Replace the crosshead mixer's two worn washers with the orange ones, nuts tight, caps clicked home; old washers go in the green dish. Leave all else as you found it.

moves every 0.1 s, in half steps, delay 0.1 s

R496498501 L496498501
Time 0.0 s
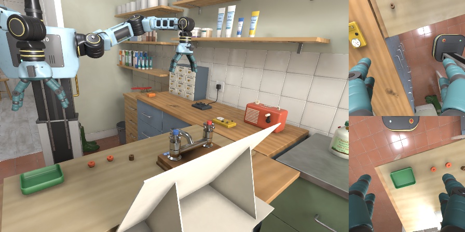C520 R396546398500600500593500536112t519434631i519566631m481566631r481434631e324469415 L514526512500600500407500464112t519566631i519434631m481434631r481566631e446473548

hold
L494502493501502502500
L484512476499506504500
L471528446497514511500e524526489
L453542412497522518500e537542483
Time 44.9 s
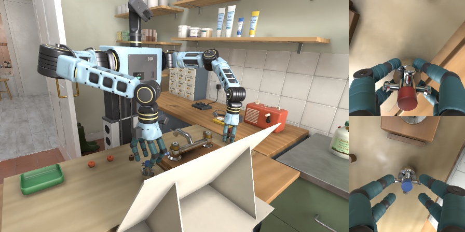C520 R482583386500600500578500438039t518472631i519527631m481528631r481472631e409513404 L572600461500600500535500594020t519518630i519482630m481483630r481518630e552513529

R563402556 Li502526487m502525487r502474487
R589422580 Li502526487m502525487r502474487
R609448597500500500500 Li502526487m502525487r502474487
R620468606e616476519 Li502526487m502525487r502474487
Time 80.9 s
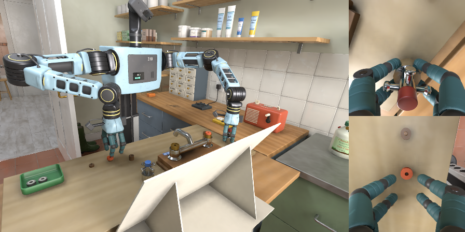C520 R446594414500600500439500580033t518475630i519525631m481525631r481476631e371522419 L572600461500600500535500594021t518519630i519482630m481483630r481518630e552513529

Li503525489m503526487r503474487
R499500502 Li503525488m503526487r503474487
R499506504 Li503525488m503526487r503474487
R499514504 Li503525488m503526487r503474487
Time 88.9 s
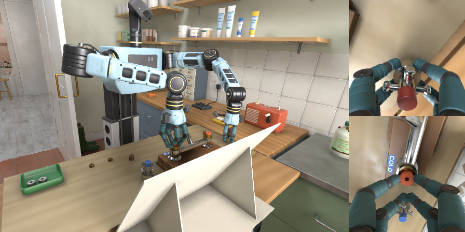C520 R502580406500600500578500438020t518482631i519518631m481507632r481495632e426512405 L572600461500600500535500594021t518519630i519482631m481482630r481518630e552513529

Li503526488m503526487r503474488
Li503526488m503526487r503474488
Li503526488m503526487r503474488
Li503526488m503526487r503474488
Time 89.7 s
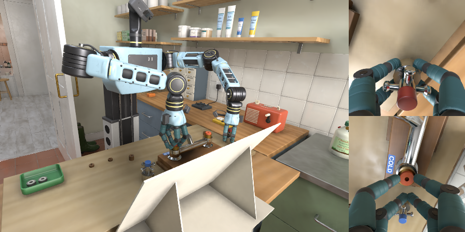C520 R502581406500600500578500438020t518482631i519518631m481507632r481495632e426512405 L572600461500600500535500594021t518519630i519482631m481482630r481518630e552513529

R496498501 Li503526488m503526487r503474488
Li503526488m503526487r503474488
Li503526488m503526487r503474488
Li503526488m503526487r503474488
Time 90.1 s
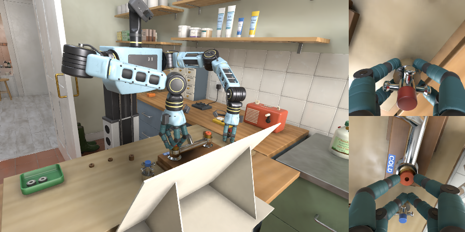C520 R502581405500600500578500438020t518482631i519518631m481507632r481495632e426512405 L572600461500600500535500594021t518519630i519482631m481482630r481518630e552513529

Li503526488m503526487r503474488
Li503526488m503526487r503474488
Li503526488m503526487r503474488
Rt500503499i500495498m500494497r500506497 Li503526488m503526487r503474488
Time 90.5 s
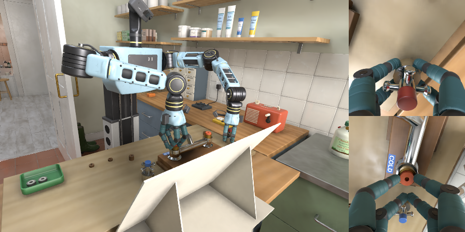C520 R502581405500600500578500438020t518482631i519518631m481507632r481495632e426512405 L572600461500600500535500594021t518519630i519482631m481482630r481518630e552513529

Rt500501500i500498500m500498500r500502500 Li503526488m503526487r503474488
Rt500499500i500501500m500501500r500499500 Li503526488m503526487r503474488
Rt500496500i500503500m500503500r500496500 Li503526488m503526487r503474488
Rt500494500i500505500m500506500r500493500 Li503526488m503526487r503474488
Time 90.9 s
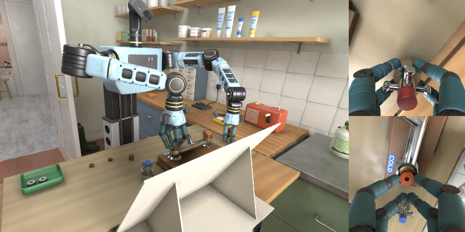C520 R502581405500600500578500438022t518481631i519519631m481508632r481494632e426512405 L572600461500600500535500594021t518519630i519482631m481482630r481518630e552513529

Rt500487500i500514500m500520499r500479499 Li503526488m503526487r503474488
Rt500492500i500509500m500518499 Li503526488m503526487r503474488
Rt500497500i500503500 Li503526488m503526487r503474488
Li503526488m503526487r503474488
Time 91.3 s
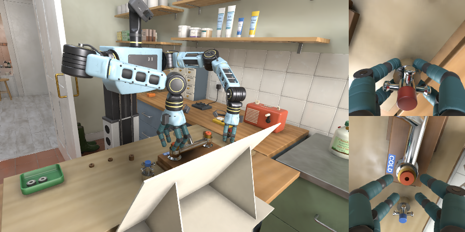C520 R502581405500600500578500438043t518470631i519529631m481524632r481476632e426512405 L572600461500600500535500594021t518519630i519482631m481482630r481518630e552513529

Rt500502500 Li503526488m503526487r503474488
R499496502 Li503526488m503526487r503474488
R499486502 Li503526488m503526487r503474488
R496474501 Li503526488m503526487r503474488
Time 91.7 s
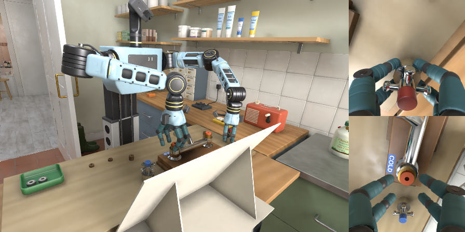C520 R502581405500600500578500438039t518472631i519528631m481528631r481472631e426512405 L572600461500600500535500594021t518519630i519482631m481482630r481518630e552513529

R487466491 Li503526488m503526487r503474488
R475468478 Li503526488m503526487r503474488
R454480459 Li503526488m503526487r503474488
R438492441 Li503526488m503526487r503474488
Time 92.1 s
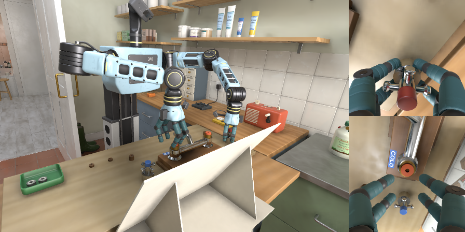C520 R499576403500600500578500438039t518472631i519527631m481528631r481472631e424511405 L572600461500600500535500594021t518519630i519482631m481482630r481518630e552513529

R429506432 Li503526488m503526487r503474488
R429514432 Li503526488m503526487r503474488
R438522439e460506499 Li503526488m503526487r503474488
R450524450 Li503526488m503526487r503474488
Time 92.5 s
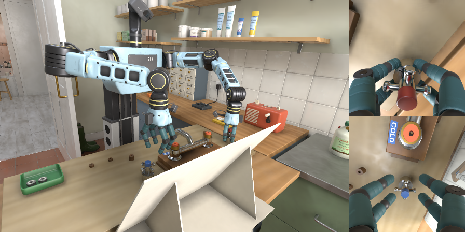C520 R488577392500600500578500438039t518472631i519527631m481528631r481472631e414512404 L572600461500600500535500594021t518519630i519482631m481482630r481518630e552513529

R464522465 Li503526488m503526487r503474488
R475520478 Li503526488m503526487r503474488
Li503526488m503526487r503474488
R493506498 Li503526488m503526487r503475488
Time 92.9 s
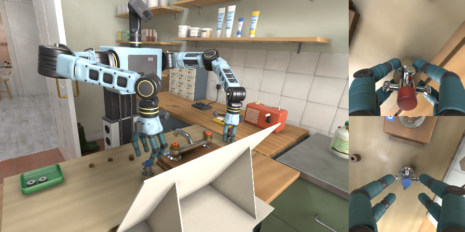C520 R482581385500600500578500438039t518472631i519527631m481528631r481472631e409513404 L572600461500600500535500594021t518519630i519482631m481482630r481518630e552513529

Li503526488m503526487r503475488
Li503526488m503526487r503474488
Li503526488m503526487r503474488
Li503526488m503526487r503474488
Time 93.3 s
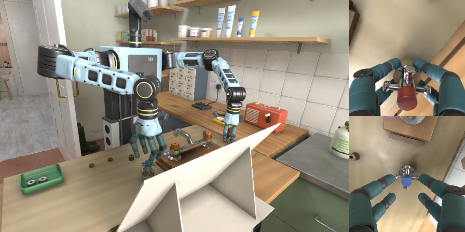C520 R482582385500600500578500438039t518472631i519527631m481528631r481472631e408514404 L572600461500600500535500594021t518519630i519482631m481482630r481518630e552513529

Li503526488m503526487r503475488
R499510504500508500500 Li503526488m503526487r503475488
R502526506500516500500 Li503526488m503526487r503474488
R502542506500516500500 Li503526488m503526487r503474488
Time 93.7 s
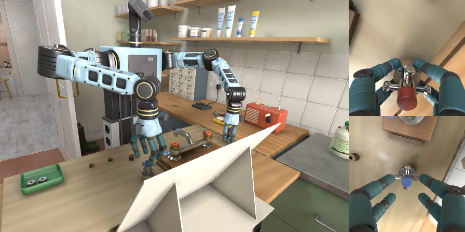C520 R482582385500600500577500436039t518472631i519527631m481528631r481472631e408514404 L572600461500600500535500594021t518519630i519482631m481482630r481518630e552513529

R502550506 Li503526488m503526487r503475488
R499552504 Li503526488m503526487r503475488
R499552502 Li503526488m503526487r503475488
R499550502 Li503526488m503526487r503474488
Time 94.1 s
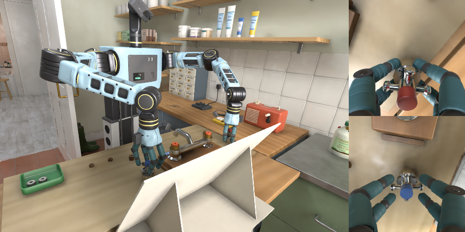C520 R482591386499600500573501432039t518472631i519527631m481528631r481472631e410516404 L572600461500600500535500594021t518519630i519482631m481482630r481518630e552513529

R499550502 Li503526488m503526487r503474488
R499540502 Li503526488m503526487r503475488
R499530502 Li503526488m503526487r503475488
Li503526488m503526487r503475488
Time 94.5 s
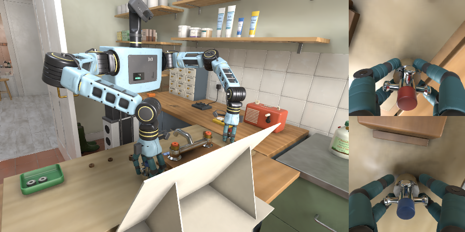C520 R482599385500600500573501432039t518472631i519527631m481528631r481472631e412519404 L572600461500600500535500594021t518519630i519482631m481482630r481518630e552513529

Li503526488m503526487r503475488
Li503526488m503526487r503475488
Li503526488m503526487r503475488
Li503526488m503526487r503475488
